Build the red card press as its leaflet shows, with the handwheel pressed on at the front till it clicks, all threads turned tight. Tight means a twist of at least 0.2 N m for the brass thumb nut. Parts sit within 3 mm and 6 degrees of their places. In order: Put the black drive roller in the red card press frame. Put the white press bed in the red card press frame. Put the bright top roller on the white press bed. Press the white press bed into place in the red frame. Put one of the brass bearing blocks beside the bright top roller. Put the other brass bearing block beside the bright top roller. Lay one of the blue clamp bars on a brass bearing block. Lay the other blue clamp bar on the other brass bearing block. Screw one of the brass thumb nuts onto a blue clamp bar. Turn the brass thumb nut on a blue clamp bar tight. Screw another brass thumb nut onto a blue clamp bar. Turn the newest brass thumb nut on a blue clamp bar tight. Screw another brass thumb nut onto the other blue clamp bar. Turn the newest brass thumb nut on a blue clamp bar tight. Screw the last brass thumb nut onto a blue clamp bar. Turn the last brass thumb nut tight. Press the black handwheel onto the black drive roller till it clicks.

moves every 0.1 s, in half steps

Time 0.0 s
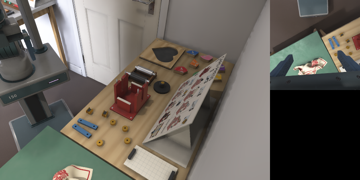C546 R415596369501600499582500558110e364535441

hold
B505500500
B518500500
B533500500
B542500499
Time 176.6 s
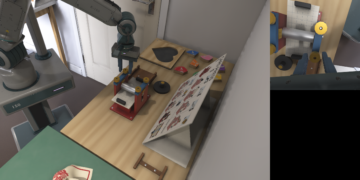C546 R497648426500600500402500518034e419549417

R499498499500386500500
R497500497501386501500
R499502499501386501500
R500500500503386500500
R500500500501386499500
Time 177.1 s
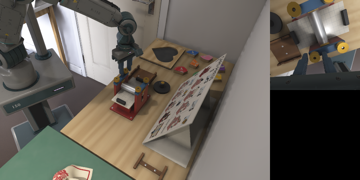C546 R497647425500600500433500425034e419551409

R499500499500386500500
R499500499500386500500
R499500499501394501500
R499500499501432501500
hold
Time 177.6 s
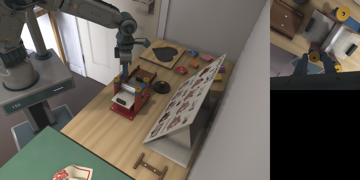C546 R497647425500600500508500400034e420554401

R501500501501496499500
hold
R500500500500500500500
R499500499500500500466
hold
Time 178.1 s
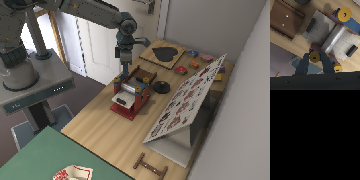C546 R497647425500600500509500400025e420554401

R499500499
hold
R499500499499508501500
R499500499499546501500
R500500500500588500500
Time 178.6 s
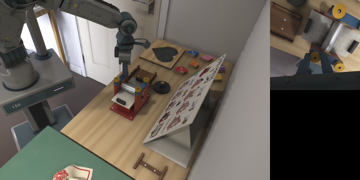C546 R497647425500600501488501401025e420553402

R500500500499610499500
R500500500497614500500
R500500500497614500500
R500500500497614500500
R500500500497614500500
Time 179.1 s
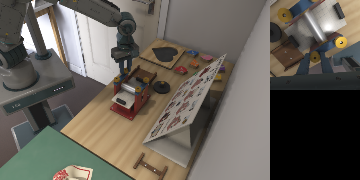C546 R497648426500600501409501458025e419551410

R500500500499614501500
R500500500499614501500
R500498500499614501500
R500498500499614501500
R501498499499614501500
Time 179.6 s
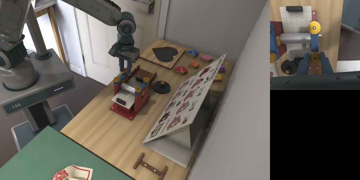C546 R497648426500600500417500556025e419549417

R501498499499614501500
R501498499497614500500
R501498499497614500500
R501498499499614499500
R501498499499614499500
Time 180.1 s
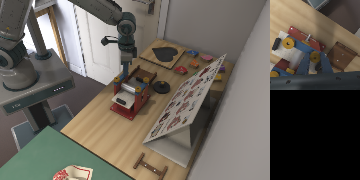C546 R497648425500600501504499600025e420549424

R500498497499614499500
R500498497497614500500e500498533
R500498497497614500500
R500498497497614500500
R500498497497614500500
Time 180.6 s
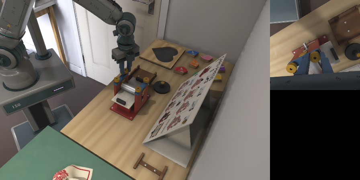C546 R497648425500600501587500549025e420548430

R500498497497614500500
R500498497497614500500
R499498499497614500500
R499498499497614500500
R499498499497614500500
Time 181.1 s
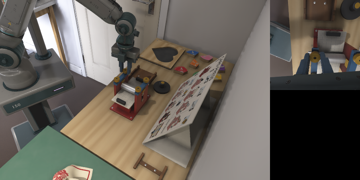C546 R497648425500600501587500451025e420549436

R499496499497614500500
R499496499499614499500
R499496499499614499500
R499496499499614499500
R499496499497608500500e503508538
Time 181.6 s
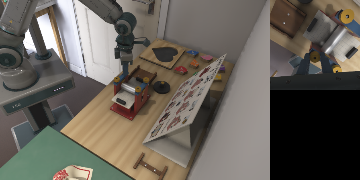C546 R497648425500600501504501400025e421550443

R499496499497570500500
hold
hold
hold
R499496499499500499510
R499496499499500499509
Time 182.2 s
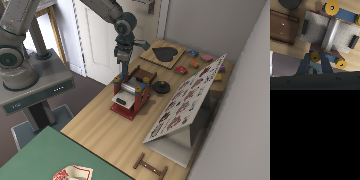C546 R497648425500600501483501401027e421551447

hold
hold
R500502500499476501500
R500500500501432501500
R501500499501398501500
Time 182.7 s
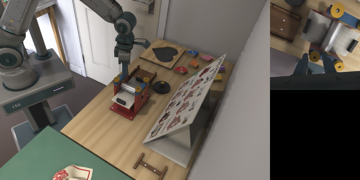C546 R497648425500600500504500400034e421550445

R500500497501386501500
R500500500500386500500
R500500500501386501500
R500500500501386501500
R501500499501386501500
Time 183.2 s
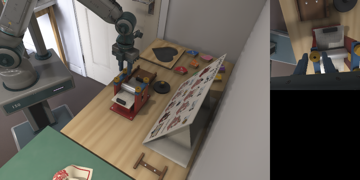C546 R497648425500600500587500451034e420549438

R501500499503386500500
R501500499503386500500e498498482
R500500500501386501500
R500500503500386500500
R501500501500386500500
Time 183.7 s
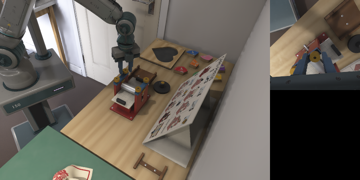C546 R497648425500600500587500549034e420548432

R500500500501386501500
R501500501501386501500
R500500500501386501500
R499500501501386501500
R499500501501386501500
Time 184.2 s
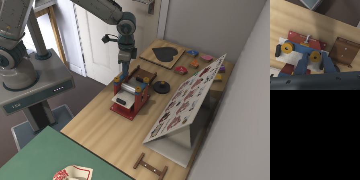C546 R497648425500600500503500600034e420548426

R500500500503386500500
R500500500501386499500
R499500501500386500500
R499500501500386500500
R497500500501386501500
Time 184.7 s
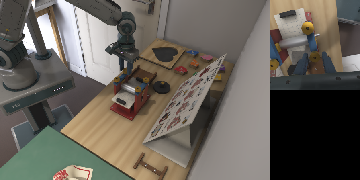C546 R497648426500600500416500555034e420549419

R499500499501386501500
R497500500501386501500e499504480
R500500500503386500500
R497500500501386499500
R499500499501386499500
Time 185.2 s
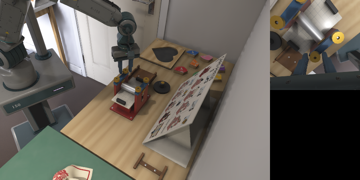C546 R497648426500600500410500457034e419550413

R499500499500386500500
R500500497501386501500
R499500499501386501500
R499500499501386501500
R500500500501410499500
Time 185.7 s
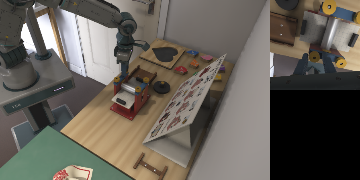C546 R497648425500600500489500401034e420553404

R501500499501454499500
R500500500500486500500
hold
hold
R499500499500502500466
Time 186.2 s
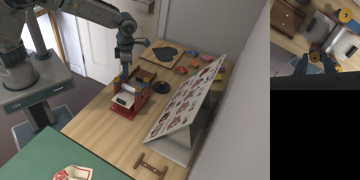C546 R497648425500600500511500401034e420554402

hold
hold
hold
R500500500500524500500
R500500500500566500500
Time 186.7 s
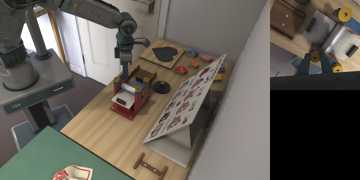C546 R497648425500600500504500400024e420553402

R500500500499598499500
R500500500497610500500
R500498500497610500500
R500498500497610500500
R500498500497610500500
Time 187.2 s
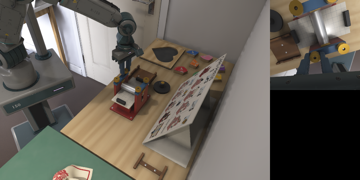C546 R497648426500600501422501437024e419551410

R500498500497610500500
R500498500499610501500
R500498500499610501500
R501498499499612501500
R501498499499612501500e501496534
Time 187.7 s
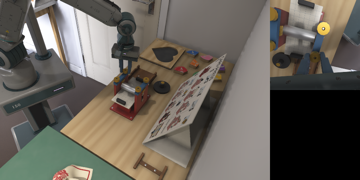C546 R497648426500600501405500531024e419549417

R501498499497610500500
R501498499497610500500
R500498497497610500500
R500498497499610499500
R500498497499610499500
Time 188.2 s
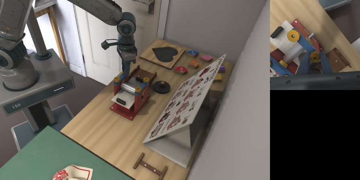C546 R497648426500600500473500596024e420549424

R500498497499612499500
R500498497497612500500
R499498499497610500500
R499498499497610500500
R499498499497610500500
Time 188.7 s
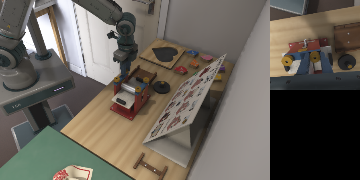C546 R497648425500600501566500575024e420549430

R499498499497610500500
R499498499497610500500
R499498499499612499500
R499496499499612499500
R499496499497610500500
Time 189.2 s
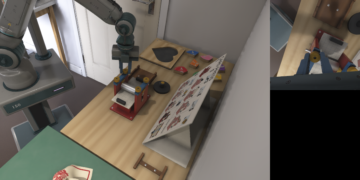C546 R497648425500600501599500485024e420549435

R499496499497610500500
R499496499499610499500
R500496500499610499500e502504532
R500496500499612499500
R500496500499612499500
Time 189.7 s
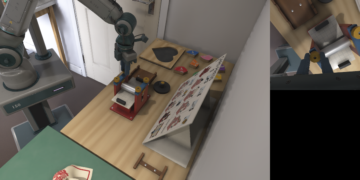C546 R497648425500600501542501409024e421550443

R500496500499588499500
R500496500499546499500
hold
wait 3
R499494499
hold
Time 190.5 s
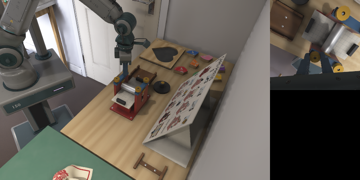C546 R497648425500600500505500400025e421550445

hold
R499492499500514500500
R499492499500524500500
R499494499500520500500
hold
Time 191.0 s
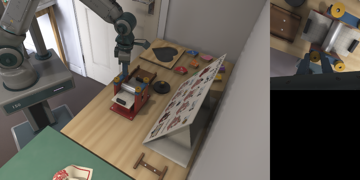C546 R497648425500600501494501400025e421551446

hold
R499494499500502500510
R499494499500502500509
hold
hold
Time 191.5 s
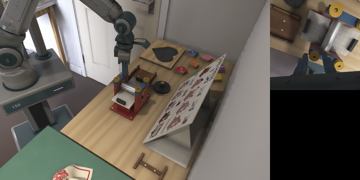C546 R497647425500600501493501400034e421550446

R500498500
R501476499499496499500
R510454501500488494500
R541450503501468484500
R575462505502448474500
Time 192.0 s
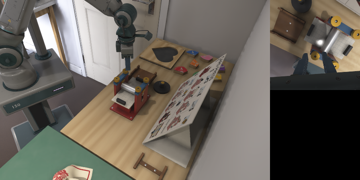C546 R502639425508600501508501400034e418549445

R596478508505436472500
R599490511509432470512
R600504514513432471500
R600514514516434471500
R594528514520434472500
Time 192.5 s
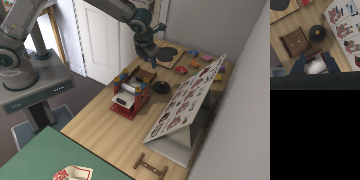C546 R528639429526594521563500422046e429555435

R585540514523434475500
R574554515528432479500
R561568516531432482500
R544580514532434486500
R526584513532434489500
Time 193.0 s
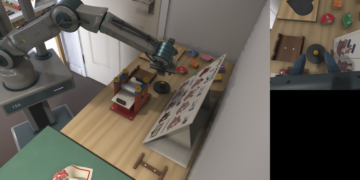C546 R543654433516581557596501471046e449578416

R512580511531440493500
R502570507527450495500
R497542503517470497500
hold
hold
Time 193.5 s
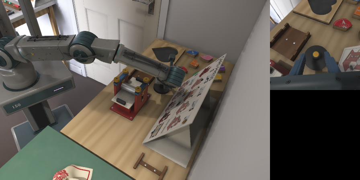C546 R544665434500571571600500501046e460606408

R499500501
R499504501
R500514508
R503528514
R503544520
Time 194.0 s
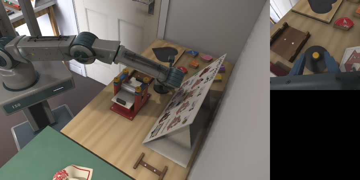C546 R545670436500571571600500500046e460607409

R502550518
R499542516
R500530511
R499518507
R499514504
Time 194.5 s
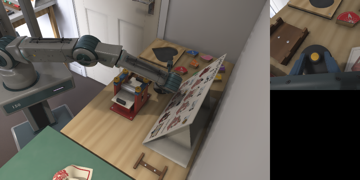C546 R545678439500571571600500500046e462611410

hold
hold
hold
R500500500500500500460
R500500500500500500460
R500500500500500500460
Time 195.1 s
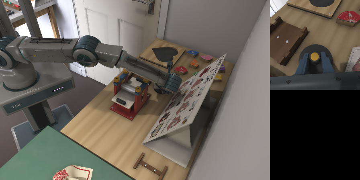C546 R545679439500571571600500500027e462612410

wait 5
R500500500
R500502500
hold
hold
hold
Re500504489
Re498508479
Re496510469
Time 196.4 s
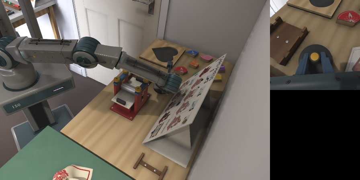C546 R545679439500571571600500500027e461613408

Re496510469
Re496512472
Re496514475
Re496516475
R499504501e496518475
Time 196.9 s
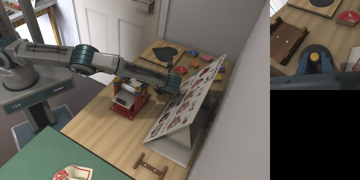C546 R545679439500571571600500501027e460616401

Re496522477
Re496522477
Re495528473
R499486504497498500500
R499462510492494500500
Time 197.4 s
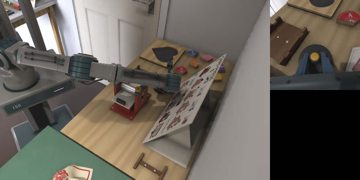C546 R545678439500571570600500501027e459620396

R490434526479486499500
R476420538463476498500e501416545
R459416544455470496500e489392544
R442420539452468493500e473378538
R423430524452468490500
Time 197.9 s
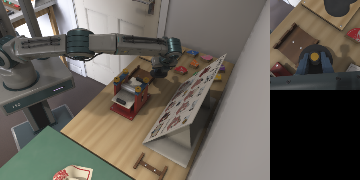C546 R537660448491589544598500521027e456597406

R410438514451468487500
R403450505453468483500
R397462496454468482500
R393474488455468480500
R390482482457468479500e400396527
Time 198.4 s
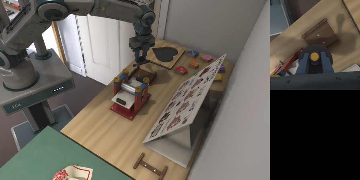C546 R512649449500600501588499548027e436563412

R392490475460468476500
R394500470461468474500
R400512461462468470500
R406524454462470467500e401444547
R426534447466472469500e430466533
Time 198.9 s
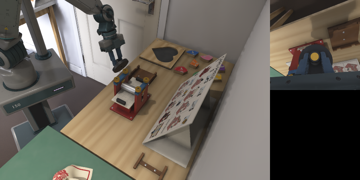C546 R486650440531591471570499571027e408543422

R452542446472474471500
R471548449475476474500
R491550451479478475500
R507548457484480476500
R512530473491488483500
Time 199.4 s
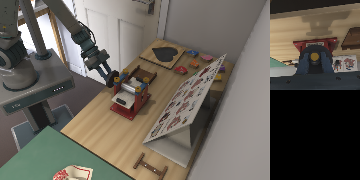C546 R479663427557573463554500584027e410543424

R505510491
hold
hold
R503514500
R501528501501498499500
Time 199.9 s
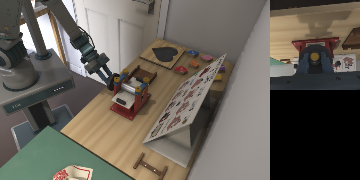C546 R480665426560571463553500585027e413545422

R506534500
R508530497
R508522497
R507514496
R507504496
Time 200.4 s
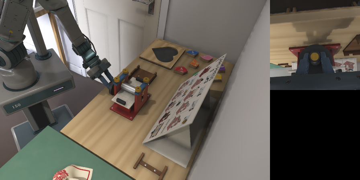C546 R482672425561571464552499585027e422550420

R508500494
R510498493
R510500493
hold
R504500498
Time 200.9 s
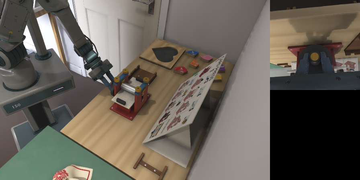C546 R484672423561571464552499585027e422551419

hold
hold
R506498497
R511498494
R514500491500500500500
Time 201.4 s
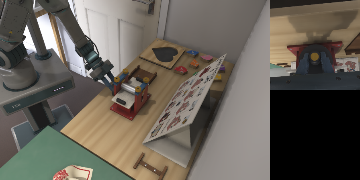C546 R486672423561571464552499585027e422551418

R512500493
R507498496
hold
R501498501
R497500503
R495498506
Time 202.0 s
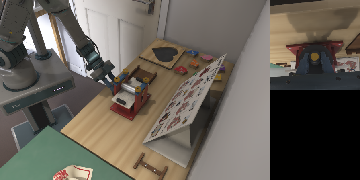C546 R486672422561571464552499585027e423551418

R490498507
hold
hold
R493500504501500501513
hold
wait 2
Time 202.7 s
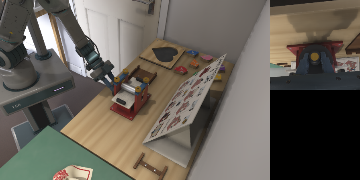C546 R486672422561571464552499585027e423551418

hold
hold
R499496501
R489482506
R476462514
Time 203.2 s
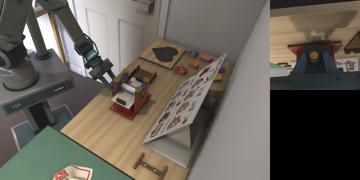C546 R484670424560571464552499585040e421550419

R469442518
R471428517
R478420515
R482420510
R489428506
